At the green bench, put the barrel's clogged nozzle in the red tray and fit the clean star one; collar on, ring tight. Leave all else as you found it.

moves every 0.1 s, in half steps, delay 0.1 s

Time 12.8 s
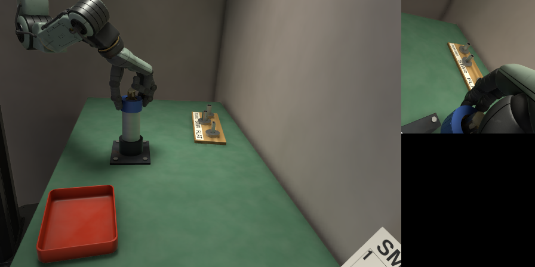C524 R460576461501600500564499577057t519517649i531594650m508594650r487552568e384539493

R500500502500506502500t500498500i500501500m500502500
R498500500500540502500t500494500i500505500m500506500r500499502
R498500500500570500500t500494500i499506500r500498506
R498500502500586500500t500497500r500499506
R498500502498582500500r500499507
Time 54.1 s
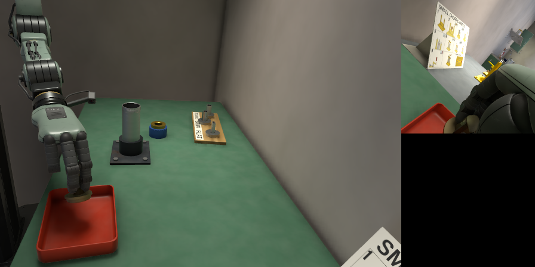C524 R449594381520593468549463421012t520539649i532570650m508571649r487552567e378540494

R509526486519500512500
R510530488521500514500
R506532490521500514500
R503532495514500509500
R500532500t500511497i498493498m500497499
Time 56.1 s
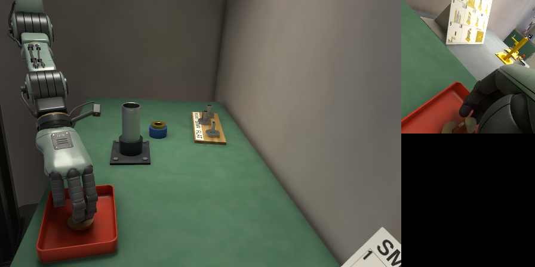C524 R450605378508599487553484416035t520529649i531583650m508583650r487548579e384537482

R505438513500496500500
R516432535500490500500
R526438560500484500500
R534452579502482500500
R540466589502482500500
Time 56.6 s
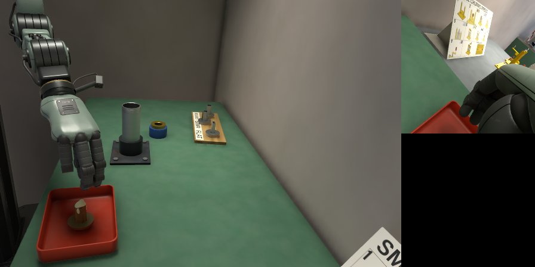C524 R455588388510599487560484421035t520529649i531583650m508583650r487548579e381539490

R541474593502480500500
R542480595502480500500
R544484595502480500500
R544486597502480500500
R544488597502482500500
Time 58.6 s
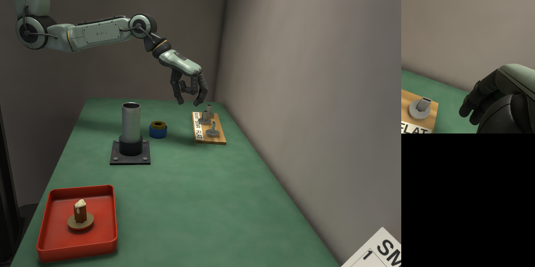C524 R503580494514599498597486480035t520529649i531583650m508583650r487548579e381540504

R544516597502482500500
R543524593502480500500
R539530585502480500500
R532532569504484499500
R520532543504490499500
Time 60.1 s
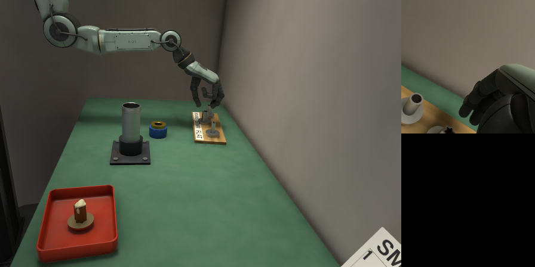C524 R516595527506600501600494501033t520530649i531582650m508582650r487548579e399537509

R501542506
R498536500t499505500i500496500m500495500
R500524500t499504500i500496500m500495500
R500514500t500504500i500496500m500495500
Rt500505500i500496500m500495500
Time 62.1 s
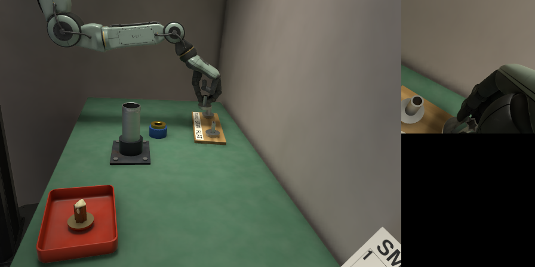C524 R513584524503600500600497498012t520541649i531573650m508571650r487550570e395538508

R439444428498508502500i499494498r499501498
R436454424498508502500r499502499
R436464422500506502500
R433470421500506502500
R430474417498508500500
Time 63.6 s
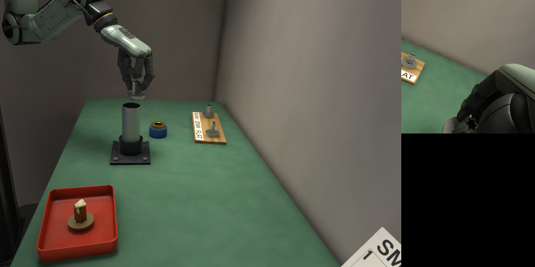C524 R460565463503600500598497479012t520541649i531573650m508571649r486552568e363540512

hold
R500500500498500500500
hold
hold
R500508498
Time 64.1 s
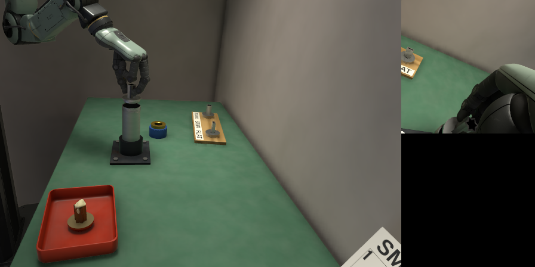C524 R459566461503600500597497478012t520541649i531573650m508571649r486552568e362540512

R500518498
R500518500
R500514500
R500512500
R498510500
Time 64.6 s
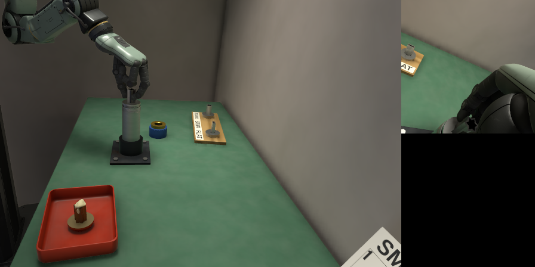C524 R459570461503600500597497478012t520541649i531573650m508571649r486552568e361540513

R498506500
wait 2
Rt500507498i499497499m500496498
Rt500501500i500500501m500499500
Rt500499500i500501500m500501500
R500500500
R500492500t500499500i500501500m500501500
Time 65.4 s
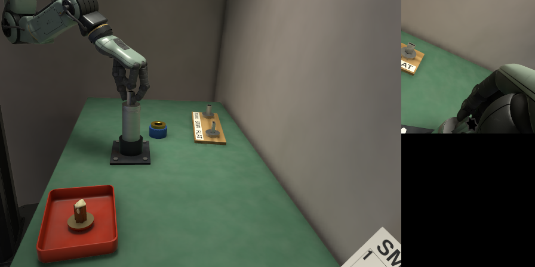C524 R459571461503600500597497478015t520539649i531574650m508572650r486552568e361540513

R500478500i500501500m500501500
R500462500t500495500i500505500m500505500r500500501
R503454503t500490500i500509500m500509500r500498505
R511458520500498500500t500489500i500511500m500511500r500499506
R519468541500496500500t500489500i500512500m500511500r500499506
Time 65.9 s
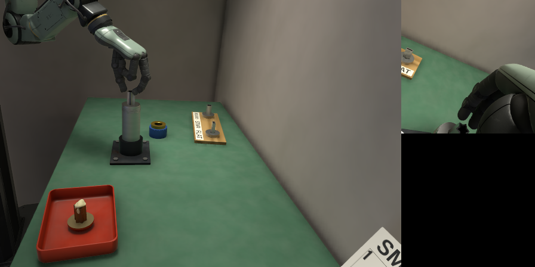C524 R459564462503600499597497478025t519534649i531579650m508578650r486551569e363540511

R530486563500494502500t500490500i500511500m500511500r501499506
R538504578500492500500t500489500i500511500m500511500r501498505
R539524582500492500500t500491500i500509500m500509500r500498504
R535542576502492500500i500504500
R532556569502492500500
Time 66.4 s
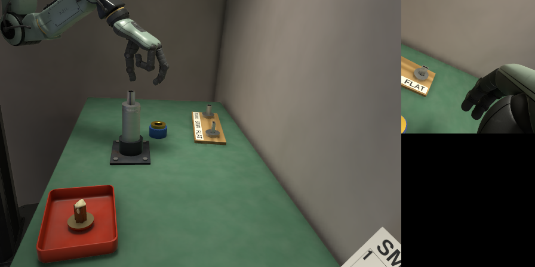C524 R468563481502600499599498484061t519516649i531598650m508596650r486548579e362540508

R528570559502494498500r500500501
R523580546502494498500
R516586535502492498500
R511586522500492498500
R505582513500494500500
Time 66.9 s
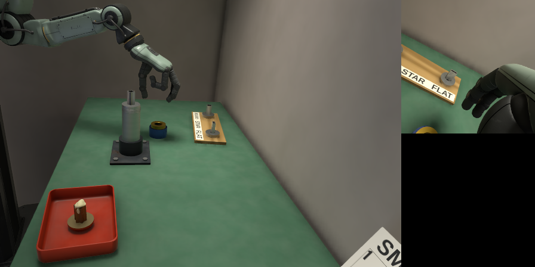C524 R475582494502600499599498490063t519515649i531598650m508597650r486548580e359540507

R501564506502496500500
R500542500
R500520498
hold
hold
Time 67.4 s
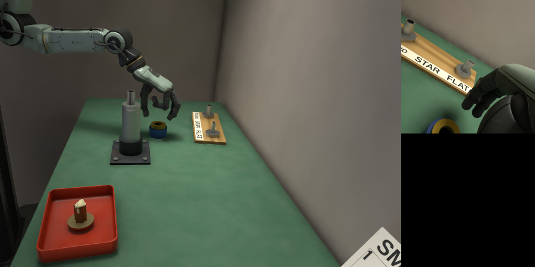C524 R476596496502600500600498493063t519515649i531598650m508597650r486548580e359540507

R498520511
R498540519t500502500i500498500m500498500
R499544515t500505500i500495500m500495500
R501538506t500509500i500492500m500492500
R500522500t500511500i500490500m500490500
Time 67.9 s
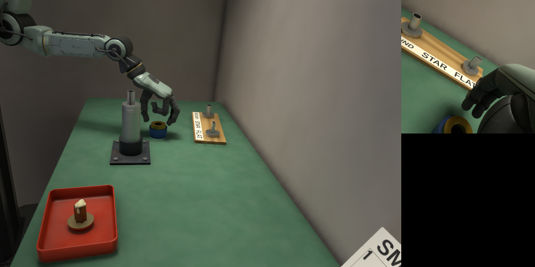C524 R475603498502600500600498493060t519517649i531596650m508595650r486548580e358540507

Rt500501500i500499500m500499500
Rt500505499i500498500m500498499r500500498
Rr500500497
Rt500506499i500496499m500495499r500500496
Rt501506499r500500497
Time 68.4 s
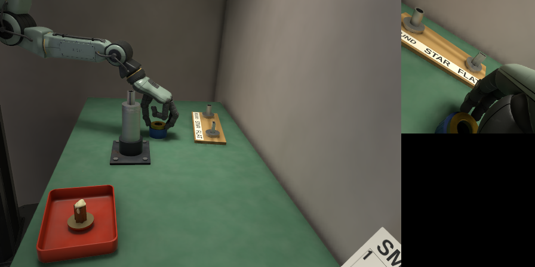C524 R475606498502600500600498493047t519524649i531589650m508590650r486548578e359540507

Rt501508499i499496499m500494499r500501497
Rt501509499r500501497
Rt500510499i499496500m500494499r500501497
R500498500t500511498i500495500m500493499r500501497
Rt501513497i500494499m500492498r500501497
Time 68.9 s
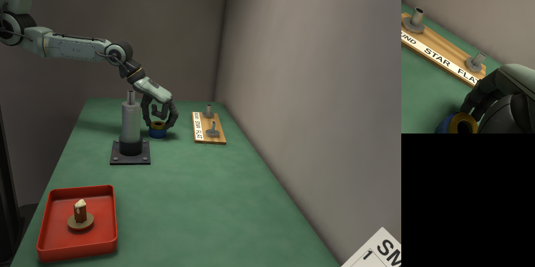C524 R475606498502600500600498493045t519525649i531588650m508589650r486550573e359540507

R500498500t501514497i499492499m500492498
R500498500500498500500t501515498i499492499m500492498r500501498
hold
Rt501515497i499492498m500492498r500501498
hold
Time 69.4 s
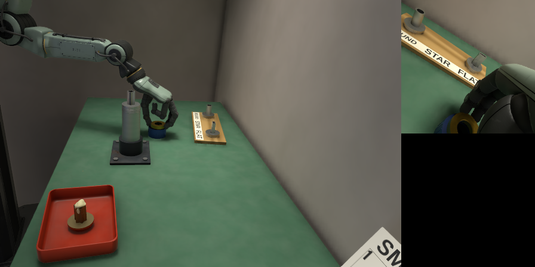C524 R475605498502600500600498494043t519525649i531587650m508588650r486551569e359540507

hold
R500486500
R500466500
R500440498500504500500
R497418495500506500500
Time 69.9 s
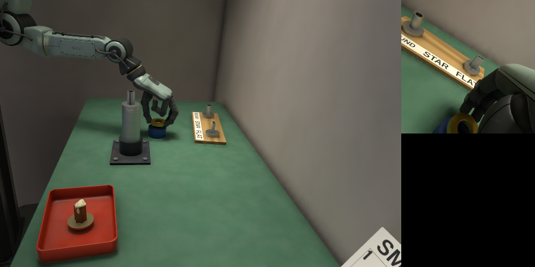C524 R475602498502600500600498494043t519525649i531587650m508587650r486552568e358540507

R493406487500508500500
R491404477500508500500
R487404468500508500500
R483410459500508502500
R478418446498510502500
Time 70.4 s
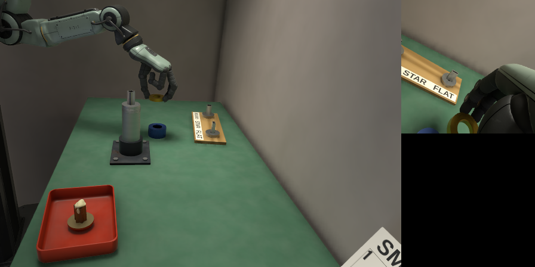C524 R472575492503600500599497486043t519525649i531587650m508587650r486552568e359540508

R473428432498510500500
R468444421500508502500
R465460416500508502500
R464480414498508500500
R465498418498508500500
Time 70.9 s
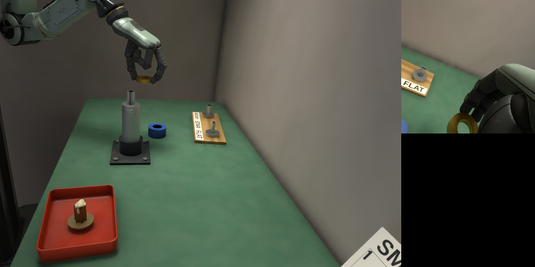C524 R465560475503600500598497479043t519525649i531587650m508587650r486552568e362540509

R475512442498506502500
R487520468498504502500
R495514487
hold
hold
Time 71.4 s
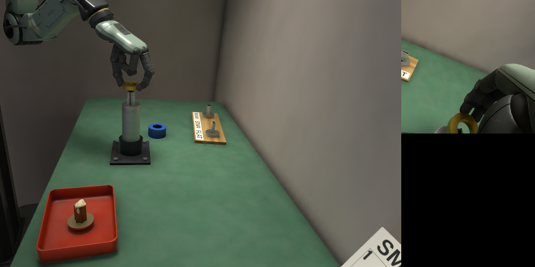C524 R459562461503600500597497474043t519525649i531587650m508587650r486552568e364540511

R498510500
R498522500
R500528500
R500530500
R500528500
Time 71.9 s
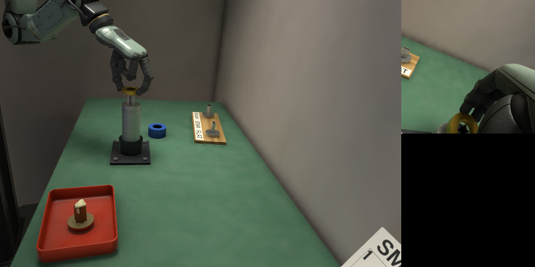C524 R459566461502600499597498474043t519525649i531587650m508587650r486552568e362540512

R500528500
R500524500
R498520500
R500510500
R500502500
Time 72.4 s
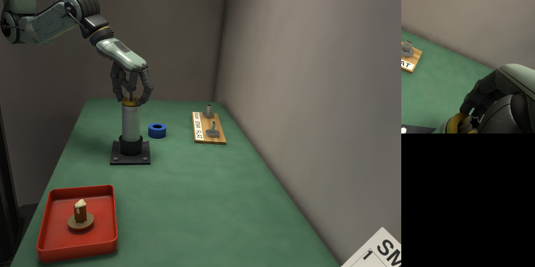C524 R459574461502600499597498474043t519525649i531587650m508587650r486552568e360540513

hold
hold
R500500500t501512498i499494499m500494498
Rt500504500i500498500m500498500
Rt500499500i500501500m500501500
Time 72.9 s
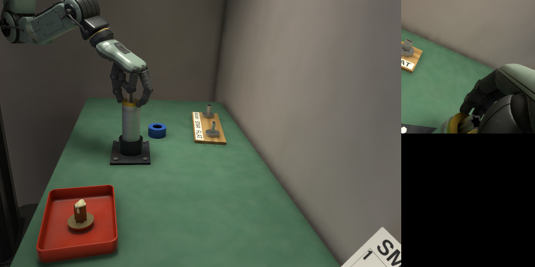C524 R459574461502600499597497474043t519525649i531587650m508587650r486552568e360540514

R500498500
R500486500i500501500m500501500
R500472500t500499500i500501500m500501500
R500454500t500497500i500503500m500503500
R501446504t500493500i500507500m500506500r500498504
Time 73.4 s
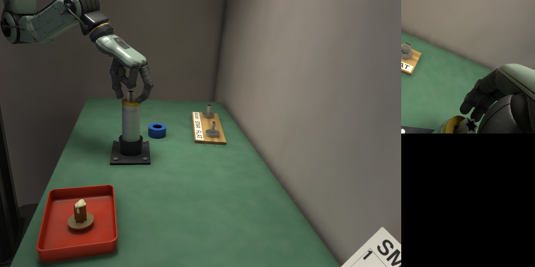C524 R459570461502600499597497474047t519523649i531589650m508589650r486552568e360540513

R511452522500496500500t500491500i500510500m500509500r500497507
R522466542500490500500t500490500i500511500m500510500r500497508
R531488565500486502500t500492500m500508500r500499507
R539510582500486502500
R541530583502486502500r500500503
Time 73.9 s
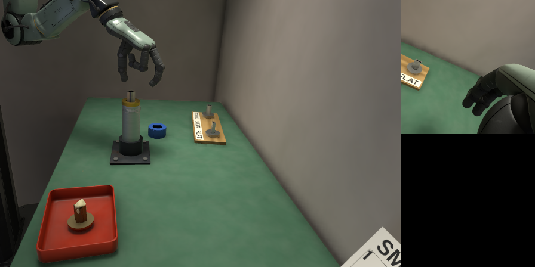C524 R466562475502600498599498483073t519510649i531602650m508602650r486548578e363540509

R536546578502484502500
R532564569502484500500
R527576557502484500500
R520586545502484500500
R516592533502486500500
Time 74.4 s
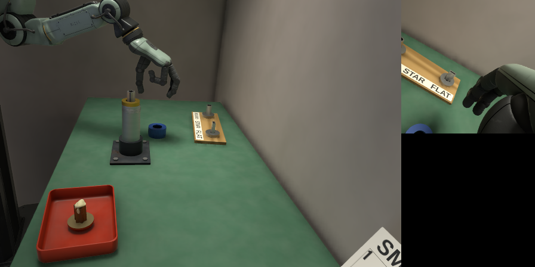C524 R474579493500600499600500498074t519509649i531603650m508603650r486548580e362540507

R509594523502486500500
R507588513500486498500
R503566505500490498500
R500544502502494500500
R498522500
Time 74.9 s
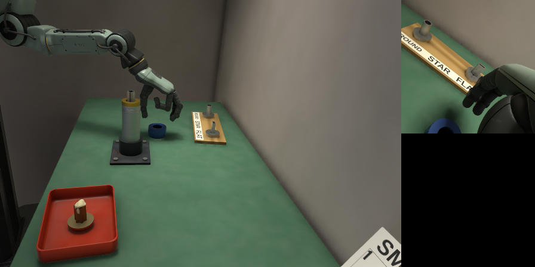C524 R476598496500600500600500508074t519509649i531603650m508603650r486548580e362540507

hold
hold
R500500498
R500504500
R497520507
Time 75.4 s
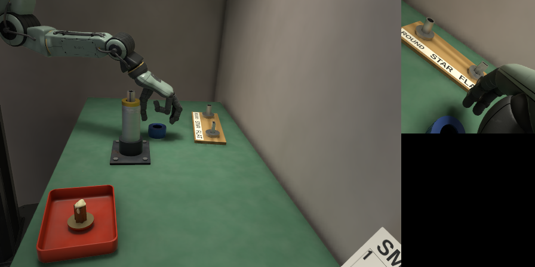C524 R476600496500600500600500509074t519509649i531603650m508603650r486548580e362540507

R494536511
R494540510
R498538502t501502500i500498500m500498500
R500532500t501505500i500494500m500495500
R500524500t500509500i500491500m500491500
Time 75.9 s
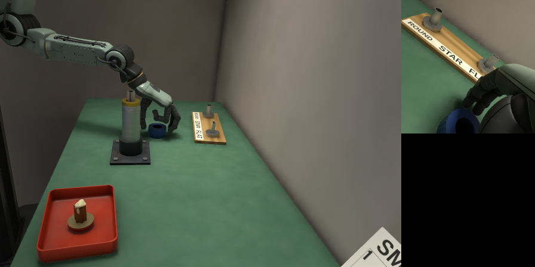C524 R475610498500600500600500509070t520511649i531600650m508601650r486548580e362540507

R500512500t500511500i500489500m500490500
Rt500503500i499498500m500498499
Rt501516498i499493499m500493498r500501498
R500500500t502531493i498485498m500487496r500500496
Rt503540489i498479496m500481495
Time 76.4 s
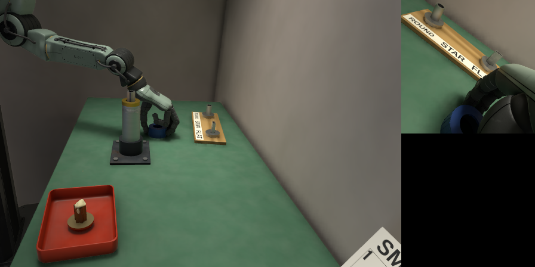C524 R475612498500600500600500509054t519520648i531593650m508593649r486549578e362540507

Rr500500497
R500496500500498500500t504540489i498476495m499478494r500500497
R500480500500494500500r500500497
R500460500498490500500t504538490i498477496m500479495r500501497
R498436498498488500500t503534492i498481497m500483496r500501497
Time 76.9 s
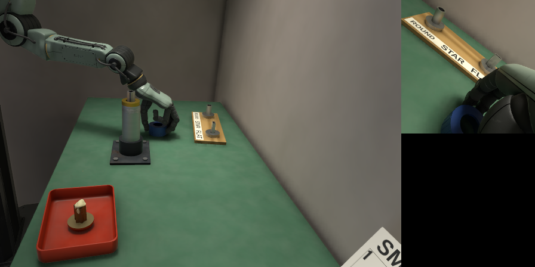C524 R475608498500600500599500513052t519520649i531592650m507592650r486549573e362540507

R497414497500486500500t503529493i498484497m500486496r500501497
R495404489502484500500t502524495i498487498m500488497r500501497
R494402481500482502500t502520496i499488498m500490497r500501497
R490404474500482502500t502519497i499489498m500490498r500501498
R488408466500482502500t502521496i499488498r500502498
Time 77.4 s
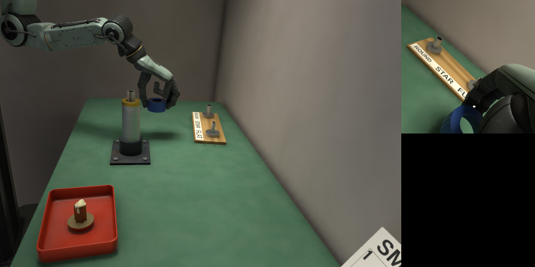C524 R473582494501600500596500528053t519519648i531592650m508592650r486551568e365541507

R484414454500482502500t503527495i498486498m500487497r500501499
R477420444500482502500t503532493i498484497m500485496
R473432432500484502500t503534492i498483496m500484495
R470444423500484502500i498482497
R467460415500482502500i498483497
